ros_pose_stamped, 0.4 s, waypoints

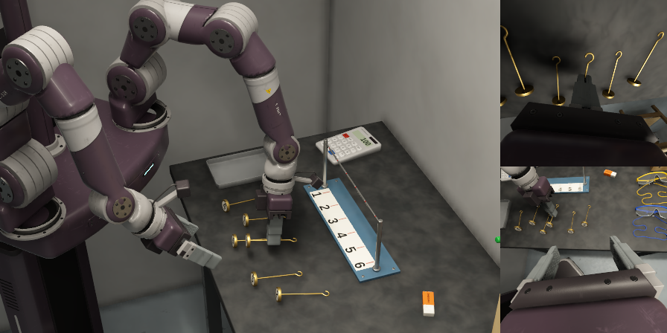R 364 -76 221, 41 54 -73, 82 -57 5, 94. L 392 170 49, 1 -23 -97, 58 -79 19, 1. Camera 1017 -1050 1288, -39 70 -60, 89 46 -3
right_pose: {position: {x: 0.3640, y: -0.0764, z: 0.2209}, orientation: {x: -0.820, y: -0.440, z: -0.333, w: 0.151}}
right_gripper: {position: 0.0940}
left_pose: {position: {x: 0.3923, y: 0.1704, z: 0.0490}, orientation: {x: 0.947, y: 0.302, z: -0.028, w: 0.111}}
left_gripper: {position: 0.0015}

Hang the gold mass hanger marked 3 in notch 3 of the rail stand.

right_pose: {position: {x: 0.3644, y: -0.0764, z: 0.2208}, orientation: {x: -0.820, y: -0.440, z: -0.334, w: 0.150}}
left_pose: {position: {x: 0.4163, y: 0.2091, z: 0.0719}, orientation: {x: 0.951, y: 0.171, z: 0.093, w: 0.241}}
left_gripper: {position: 0.0000}
